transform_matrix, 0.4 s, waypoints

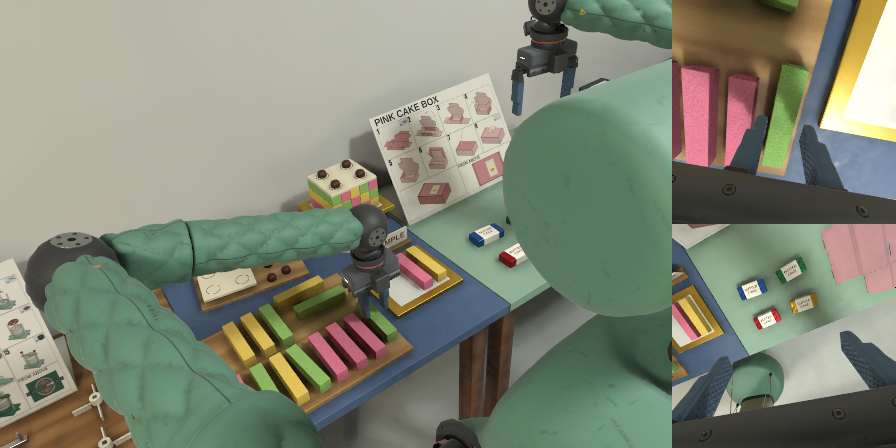R 791 -463 1142, 0 1 -100, 0 -100 -1, 110. L 691 -5 841, 0 0 -100, 16 -99 0, 34. Camera -81 269 1642, 79 -22 -58, -35 -93 -12
right matrix: 1.000 0.000 0.004 0.791 0.000 -1.000 0.005 -0.463 0.004 -0.005 -1.000 1.142; gripper: 0.110
left matrix: 0.986 0.164 -0.001 0.691 0.164 -0.986 -0.004 -0.005 -0.001 0.004 -1.000 0.841; gripper: 0.034

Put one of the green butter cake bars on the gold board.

right matrix: 1.000 0.000 -0.001 0.791 0.000 -1.000 -0.001 -0.463 -0.001 0.001 -1.000 1.143
left matrix: 0.985 0.173 -0.003 0.691 0.173 -0.985 -0.002 -0.003 -0.003 0.001 -1.000 0.811
